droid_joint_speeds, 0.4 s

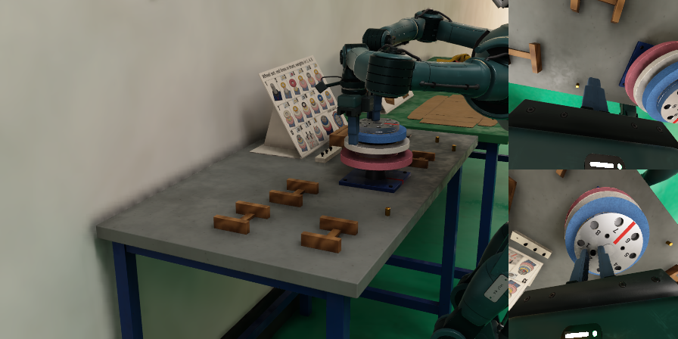R joints 101 13 -94 96 -80 87 -149, 412 15 185, 1 1 -100, -78 63 0, 18. L joints 105 58 -101 120 -82 88 60, 389 232 172, 0 1 -100, 0 -100 -1, 0. Torso joints 421. Base. Camera -165 1730 620, 47 -83 -31, -88 -48 -3

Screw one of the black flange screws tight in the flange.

[0.00, 0.00, 0.00, 0.00, 0.00, 0.00, -0.01, 0.99, 0.00, 0.00, 0.00, 0.00, 0.00, 0.00, 0.00, 0.99, 0.000, 0.000, 0.000, 0.000]
